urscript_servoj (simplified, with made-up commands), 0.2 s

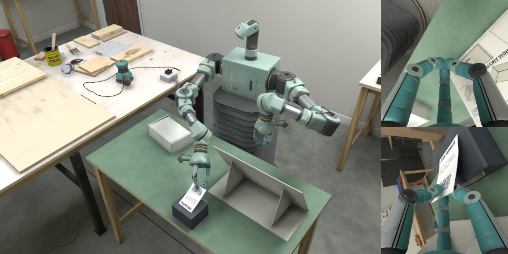R joints 87 -2 -94 56 -142 45 61, 751 141 127, 73 40 -56, -64 9 -77, 0, tips 0 -11 146, 5 1 147, -6 1 147. L joints 87 56 -65 124 -133 141 76, 390 269 170, 0 0 -100, 50 87 0, 0, tips 0 8 146, 7 -3 147, -6 -3 147. Torso joints 286. Base. Camera 1552 722 1236, -63 -47 -62, -57 82 -4
right: servoj([1.5123, -0.0335, -1.6439, 0.9770, -2.4817, 0.7939, 1.0626])
right: rq_move(255)
right: set_thumb([0.000, -0.011, 0.146])
right: set_index([0.005, 0.001, 0.147])
right: set_middle([-0.006, 0.001, 0.147])
left: servoj([1.5150, 0.9706, -1.1332, 2.1714, -2.3283, 2.4596, 1.3205])
left: rq_move(255)
left: set_thumb([0.000, 0.008, 0.146])
left: set_index([0.007, -0.003, 0.147])
left: set_middle([-0.006, -0.003, 0.147])
set_torso([0.286])
set_base([0.000, 0.000, 0.0000])

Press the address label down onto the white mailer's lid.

right: servoj([1.5652, -0.0420, -1.6208, 0.9148, -2.3608, 0.7984, 0.9428])
right: rq_move(252)
right: set_thumb([0.000, -0.001, 0.141])
right: set_index([-0.011, -0.006, 0.137])
right: set_middle([0.011, -0.006, 0.137])
left: set_thumb([0.000, 0.005, 0.145])
left: set_index([0.002, 0.000, 0.144])
left: set_middle([-0.002, 0.000, 0.144])
set_base([0.000, 0.000, 0.0003])
